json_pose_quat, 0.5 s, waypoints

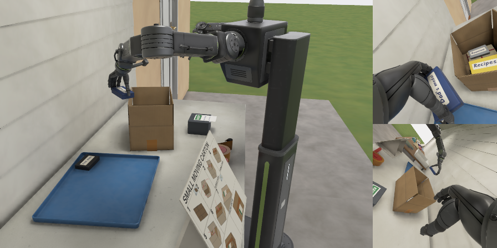R 557 -232 354, 14 35 -93, -11 94 33, 70, tips 13 -2 104, 17 80 105, 4 81 105, -10 82 102, -23 82 89. L 466 345 317, 0 0 -100, -95 31 0, 81, tips 14 19 100, 18 -90 103, 3 -90 106, -10 -89 103, -24 -86 87. Base. Camera -535 1272 746, 54 -75 -40, -81 -59 1
{"right": {"position": [0.557, -0.232, 0.354], "rotation": [0.080, -0.042, 0.981, 0.173], "gripper": 0.070, "thumb": [0.013, -0.002, 0.104], "index": [0.017, 0.080, 0.105], "middle": [0.004, 0.081, 0.105], "ring": [-0.010, 0.082, 0.102], "little": [-0.023, 0.082, 0.089]}, "left": {"position": [0.466, 0.345, 0.317], "rotation": [0.000, -0.585, 0.811, -0.001], "gripper": 0.081, "thumb": [0.014, 0.019, 0.100], "index": [0.018, -0.090, 0.103], "middle": [0.003, -0.090, 0.106], "ring": [-0.010, -0.089, 0.103], "little": [-0.024, -0.086, 0.087]}, "base": [0.000, 0.000, 0.000]}

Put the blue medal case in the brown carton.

{"right": {"thumb": [0.012, -0.002, 0.104], "middle": [0.004, 0.080, 0.105], "ring": [-0.011, 0.082, 0.102]}, "left": {"position": [0.498, 0.234, 0.320], "rotation": [-0.002, -0.476, 0.879, -0.004], "thumb": [0.009, -0.005, 0.105], "index": [0.017, -0.070, 0.106], "middle": [0.004, -0.072, 0.107], "ring": [-0.010, -0.079, 0.105], "little": [-0.023, -0.086, 0.088]}}
